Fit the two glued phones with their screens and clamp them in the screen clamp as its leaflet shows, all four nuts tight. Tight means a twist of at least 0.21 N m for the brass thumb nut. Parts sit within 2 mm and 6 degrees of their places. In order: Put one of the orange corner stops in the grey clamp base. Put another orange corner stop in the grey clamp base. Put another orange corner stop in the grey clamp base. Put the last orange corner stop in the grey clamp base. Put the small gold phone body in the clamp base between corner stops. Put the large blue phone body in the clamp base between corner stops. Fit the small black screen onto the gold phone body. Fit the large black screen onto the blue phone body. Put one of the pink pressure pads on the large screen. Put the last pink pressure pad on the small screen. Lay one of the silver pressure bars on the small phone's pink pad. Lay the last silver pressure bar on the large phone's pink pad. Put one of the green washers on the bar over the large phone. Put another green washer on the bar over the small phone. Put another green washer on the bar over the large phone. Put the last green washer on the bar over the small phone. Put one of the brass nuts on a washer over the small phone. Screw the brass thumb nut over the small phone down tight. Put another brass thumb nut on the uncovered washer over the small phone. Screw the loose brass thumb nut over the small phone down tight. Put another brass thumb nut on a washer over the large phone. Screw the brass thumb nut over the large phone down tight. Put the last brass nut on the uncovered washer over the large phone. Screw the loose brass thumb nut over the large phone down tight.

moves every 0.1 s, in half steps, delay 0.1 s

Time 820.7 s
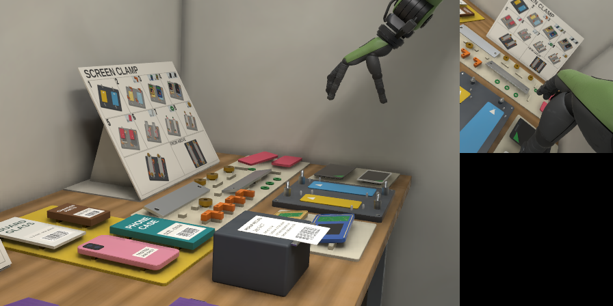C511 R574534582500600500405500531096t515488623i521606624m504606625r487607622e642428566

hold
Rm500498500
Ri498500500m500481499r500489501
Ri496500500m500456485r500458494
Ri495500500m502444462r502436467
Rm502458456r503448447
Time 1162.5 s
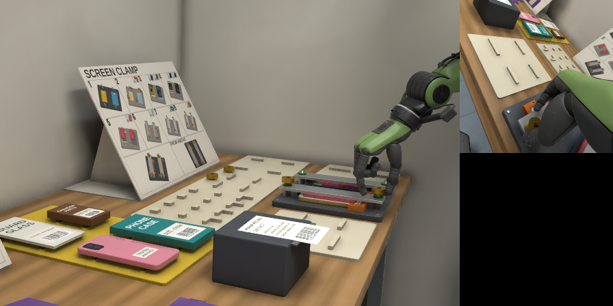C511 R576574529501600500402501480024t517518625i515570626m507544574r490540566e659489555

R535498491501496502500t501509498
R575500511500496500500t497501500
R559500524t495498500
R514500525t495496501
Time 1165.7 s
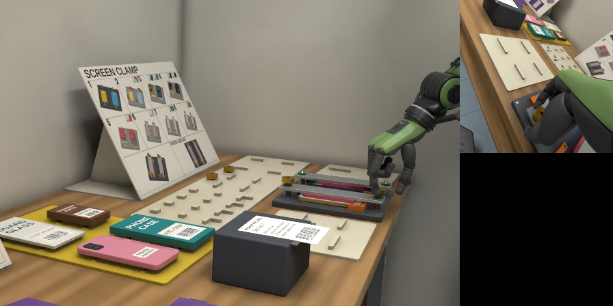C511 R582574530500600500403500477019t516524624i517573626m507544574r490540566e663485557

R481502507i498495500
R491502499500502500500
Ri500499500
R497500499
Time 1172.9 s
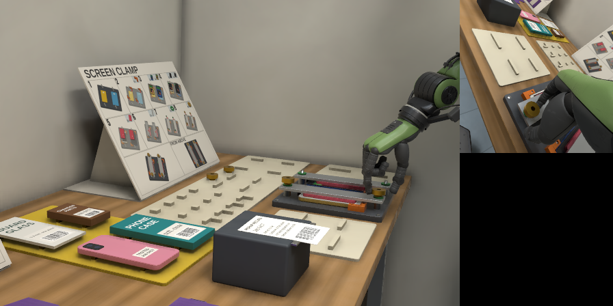C511 R581574535500600500402500478021t515524625i514576626m507544574r490540566e661484561

R466502511500504500500i501491498
R430500491500510500500
R443500475i500501501
R485500474500500500500
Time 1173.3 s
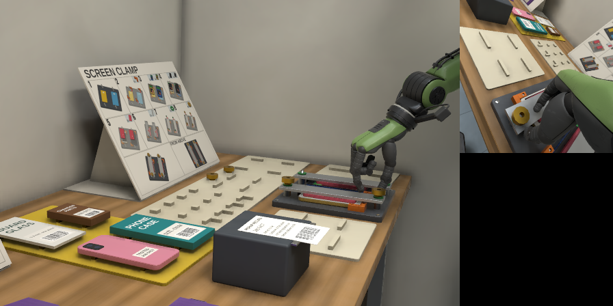C511 R573574536500600500402500482016t515524625i515567624m507544574r490540566e656487564

R514500480
R517500483500498500500
R512500480t507501500
R504498477t509502500
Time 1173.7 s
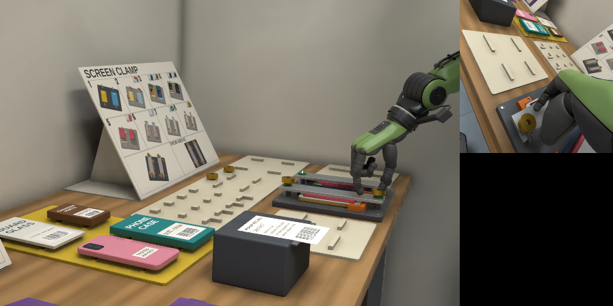C511 R575575532500600500402500480020t509522624i515570626m507544574r490540566e657488559

R496498478t510503500
R491498476499500503500t511506500
R485498474t510509499
R491498471499498503500t510512499
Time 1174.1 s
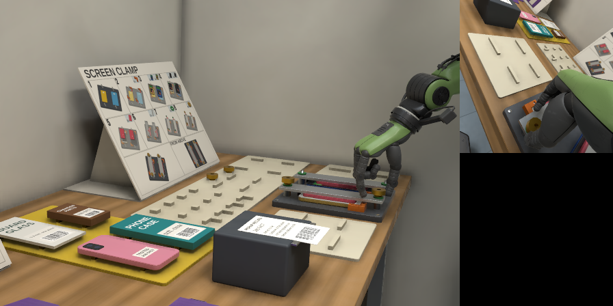C511 R575575529500600500402500480025t515516625i515570626m507544574r490540566e659489555

R532498489500496500500t504511498
R573500510500496500500t498503499
R561500524t495498500
R516500524t494496501
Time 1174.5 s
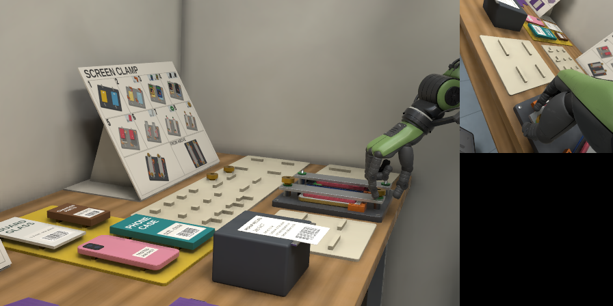C511 R583575528500600500403500477014t520527624i515570626m507544574r490540566e663486552

R484500519
R478502519501502497500
R471502520i496501499
R469502519499504498500
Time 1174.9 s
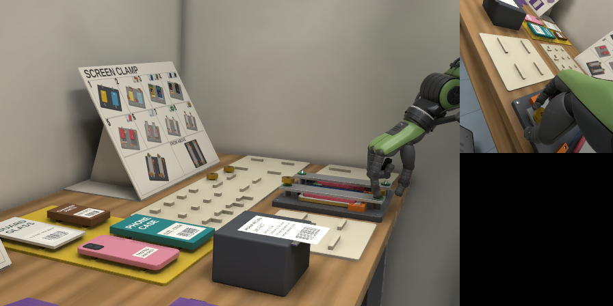C511 R582574530500600500403500478018t515524625i518571626m507544574r490540566e663485556

R479504512i496498499
R488502503
R496500495501500502500i500499500
hold
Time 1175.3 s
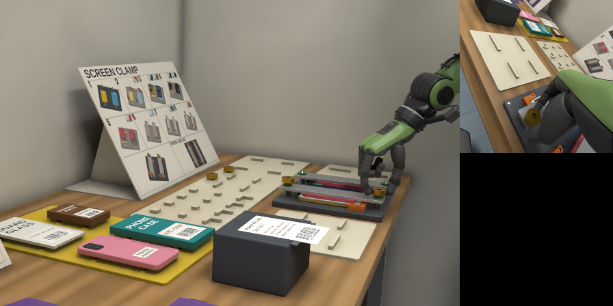C511 R578575532501600500402501479018t515524625i514570625m507544574r490540566e660487558

Ri501500500
hold
R498500501t500496500i501505501m499500504
Rt499485502i502514502m499501519
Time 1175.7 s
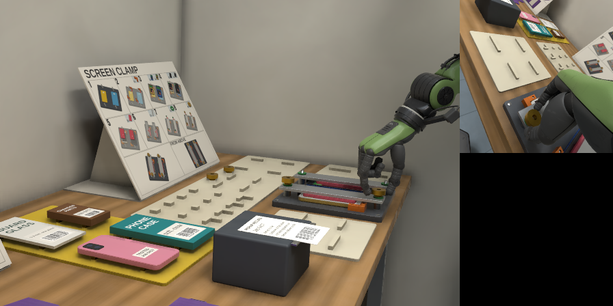C511 R578575532500600500402500479018t515524625i515570625m507544574r490540566e660487558

Rt500473501i505526501m497528544
Rt500471499i505529498m499552546
Rt500478496i506520497m501554529
Ri504510497m502535508
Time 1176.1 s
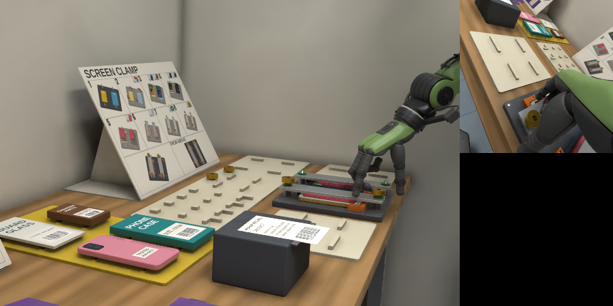C511 R578575532500600500402500479078t515496625i520600626m504578623r490540566e660487558

Rm502519500
Ri501502500
hold
hold
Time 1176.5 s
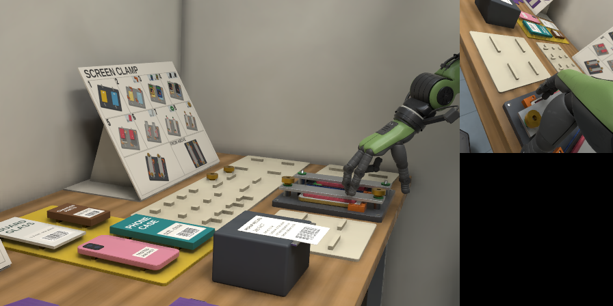C511 R578575532500600500402500479096t515488623i523606624m506606625r490540566e660487558

R503500497508488503500t500511502i500490502m500495500
R504500494516474509500t500518502i500485501m500488500
R504500494521468511500i500486501
R505500496523468510500t500512500i500490500m500488500
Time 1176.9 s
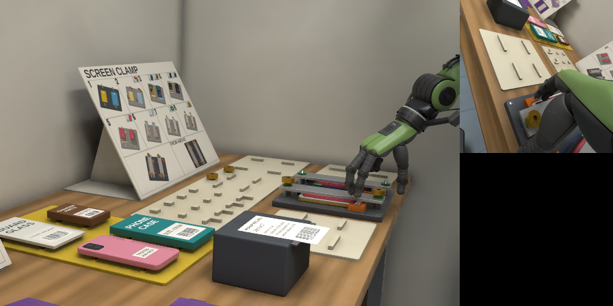C511 R578575531496600507405498468081t515500625i523594626m506598625r490540566e661487557

R503500497523468510500t500512500i500489500m500488500
R503502497523468510500t500514500i500489500m500488500
R503502497522470513500t500512500i500490500m500488500
R505502496521470515500t500503500m500488500
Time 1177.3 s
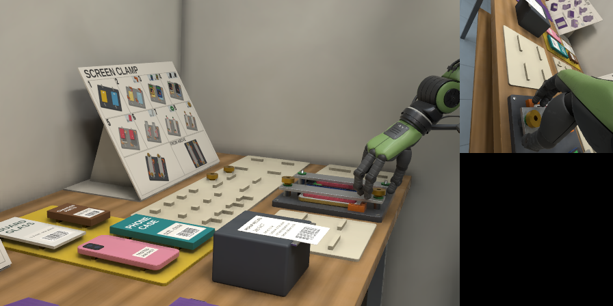C511 R578575531485597521415499447052t515516625i523581626m506584625r490540566e662487554

R507502497522470517500t500502500i500495500m500495500
R506502498522474517500t500502500i500495500m500495500
R504500499513484512500t501508499i500495499m500497499r500500499
Rt500502500i500498500m500497500r500499500
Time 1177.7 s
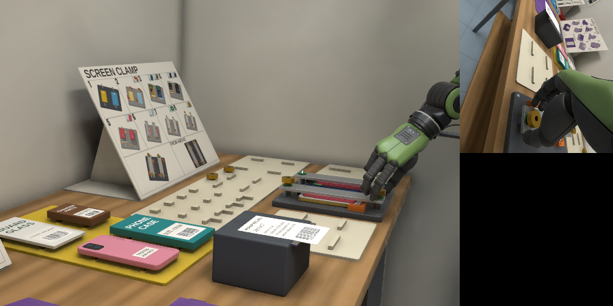C511 R579575531469590530428498431040t515519625i523574626m506575626r490540566e664486551

Rt501509498i500495499m500495499r500500499
R498500501500500500500t500499500i500499500m500498500r500500501
Rt500504500i500498500m500498500r500501500
Rt500508498i500496499m500496499r500500498
Rt502521494i499489498m500490497r500500497
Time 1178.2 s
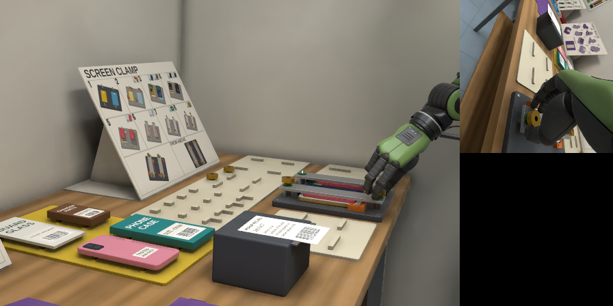C511 R579575531468590531428498430031t515525624i523570625m506571625r490540566e665485551

Rt503532487i498483495m499485494r500500497
Rt504533487i498483495m499487495r500500497
R499500498499502498500t504533486i498480493m499488495r500500497
R496500500493510492500
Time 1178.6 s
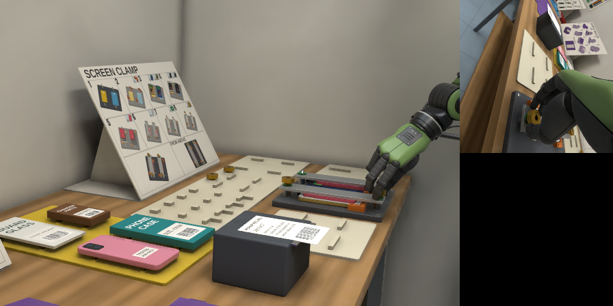C511 R579575531468590530428498430022t515530623i523569625m506564623r490541562e665485551

R493498498486520486500t504533486i499485496m500486495r500500497
R491498499481528484500i498486496
R492498501478530483500t503533485r500501497
R493498503477532485500
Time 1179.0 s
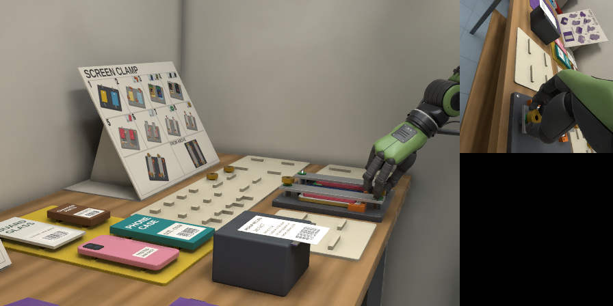C511 R579575531478594526421498439018t515530623i524563624m506564623r490540559e663486552

R493498503478532487500
R493498503477532490500t505533485m499485494r500501499
R493498505477532492500
R493500505477532492500
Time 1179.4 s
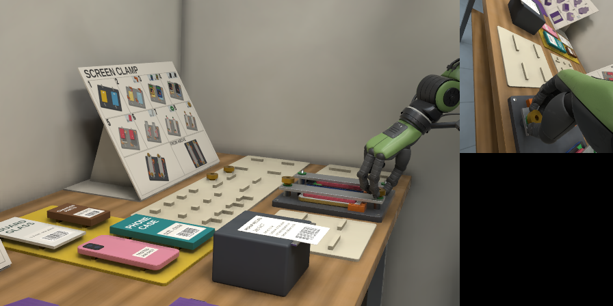C511 R579575531492599514409498458018t514531623i523562624m506565623r490542557e662486555

R493500505477532492500
R494500507476532494500
R494500507475532497500
R494500507475532497500
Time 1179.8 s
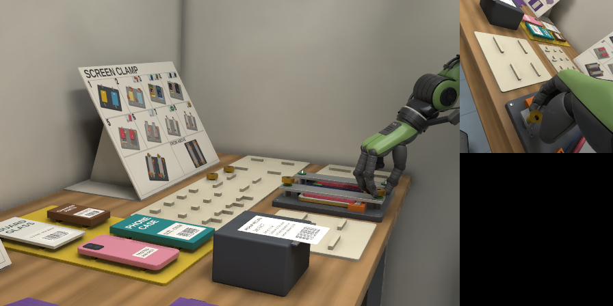C511 R579575531498600499402498479017t513531623i523562624m505565623r490542556e660486558

R495500508473532498500
R497500508476528499500
R497502508478524500500
R497502508478522500500t508534485i498489496m500485494r500501499
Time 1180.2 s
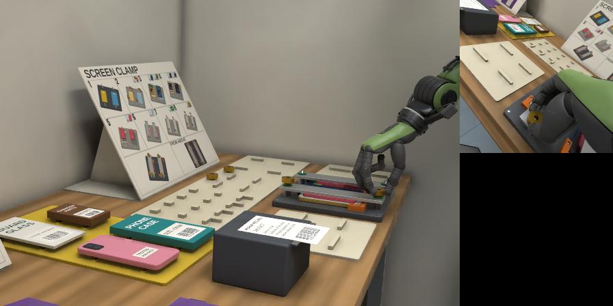C511 R579574531498598482400498499017t512531623i523562624m505565623r490542556e660485560

R497502508477522501500
R498504507475522503500
R498504507475520503500t510533485
R498504507484514502500
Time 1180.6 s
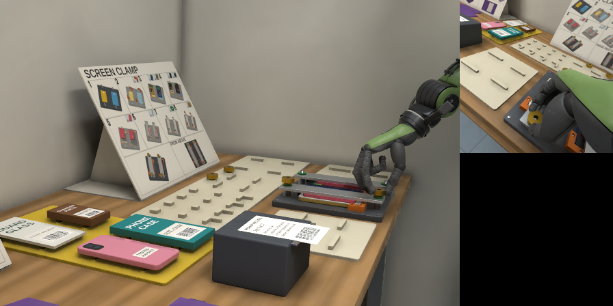C511 R579574531493595468401498514018t511531623i523562625m506565624r490543556e660484562

hold
Rt512533485i497487495
hold
Rt509526490i498490496m500488495
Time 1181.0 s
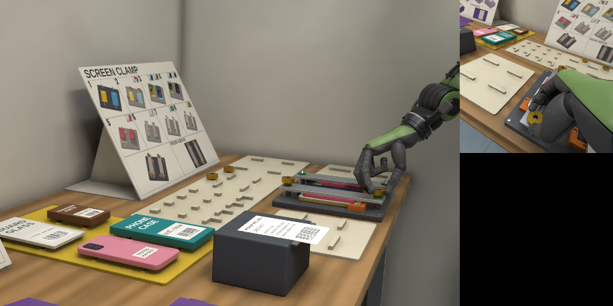C511 R579574531490592462402498520017t511531623i524563625m505565623r490543556e660484563

Rt502509498i499497499m500496499
Rt499499500i500501500m500501500
R496502501t499498500i500502500m500502500
Rt500498499i500503500m500504500
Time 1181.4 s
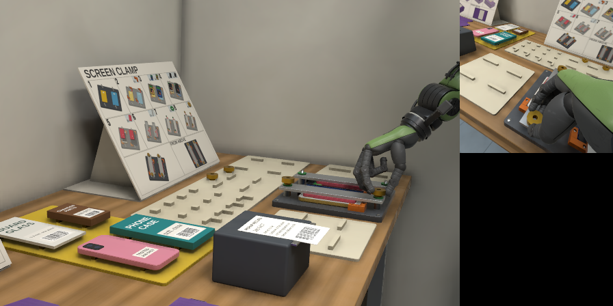C511 R579574532490592462402498520020t511529624i524563625m505565624r490543556e660484563

R498502501t500497499i500504500m500505500
Rt502492500i500507500m500507501r500498504
Rt503492501m501504501r500499505
Rt503495501i499504500m501502501r500499505
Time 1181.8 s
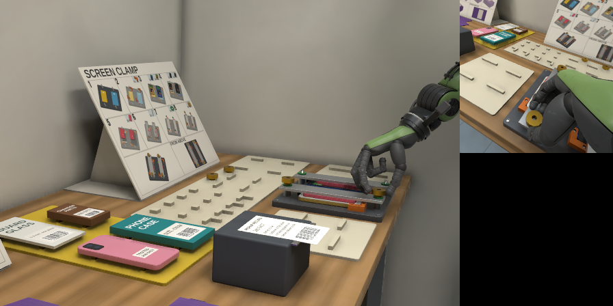C511 R578575532490592462402498520030t511525623i524568625m505571624r490543556e660484563

Rt502499501r500499506
Rm500500501r500499505
Rr500499504
hold
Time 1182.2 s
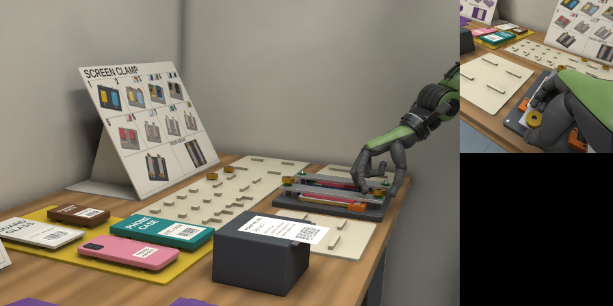C511 R578575532490592462402498521038t514520624i523572625m506573625r490541564e660484563

hold
Rm500501500r500500501
hold
R502500499
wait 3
R501500497512490497500
R500500496524480495500
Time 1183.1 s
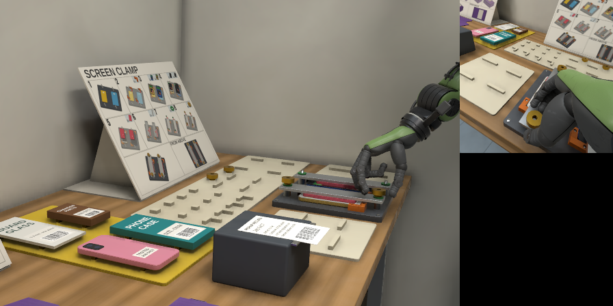C511 R578575532490592462402498520038t515520624i523572625m506573625r490540566e660484563

R500498494530474495500
R500498496529472497500
R500498496528472500500
R500498496526470501500
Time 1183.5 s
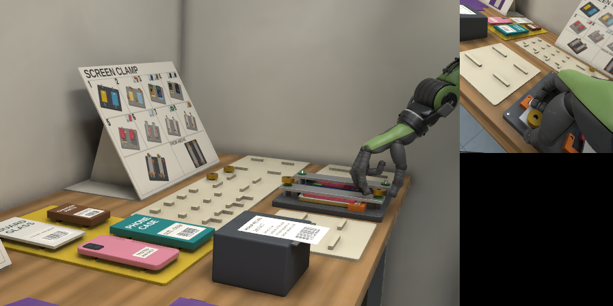C511 R579575531498598478400498504038t515520624i523572625m506574625r490540566e660485561

R500498496525470503500
R500498496525470503500
R500500496525470503500
R500500496524470506500
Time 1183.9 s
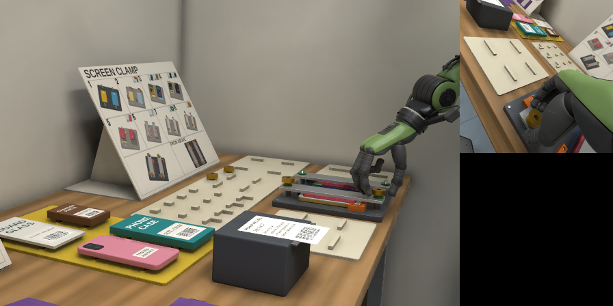C511 R579575531499600496402498482038t515520624i523572625m506574625r490540566e660486558

R502500495523468508500
R502500495523468508500
R505500496523470510500
R503500497521470511500
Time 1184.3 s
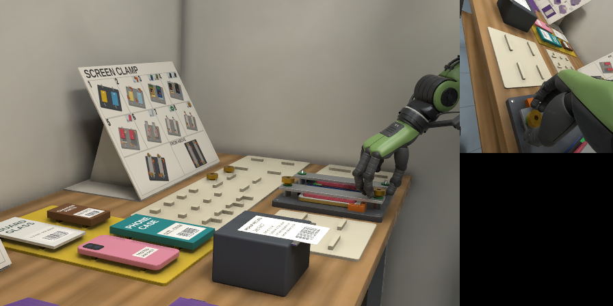C511 R579575531493599512408498461038t515520624i523572625m506574625r490540566e661487555

R505500496522470513500
R503500497520472514500
R504502499512482508500
hold
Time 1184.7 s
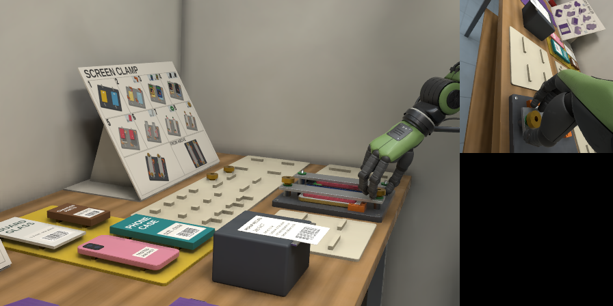C511 R579575531481595524419498442038t515520624i523572625m506574625r490540566e663486552

hold
R500500500500500500500t500505500i500497500m500496500
Rm500495500
Rt500505500i500497500m500495500
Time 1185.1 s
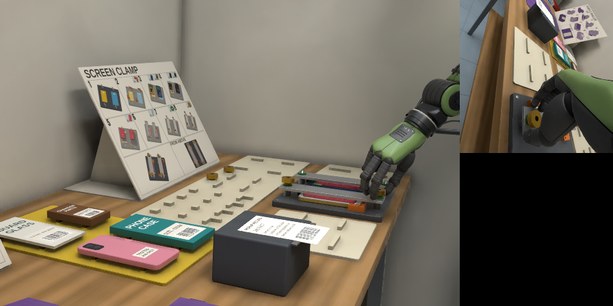C511 R579575531479594526420498440036t515521624i523572625m506573625r490540566e663486552

Rt500505500i500497500m500495500
Rt500504500i500497500m500495500
Rt500504500i500497500m500495500
Rt500499500i500497501m500498500
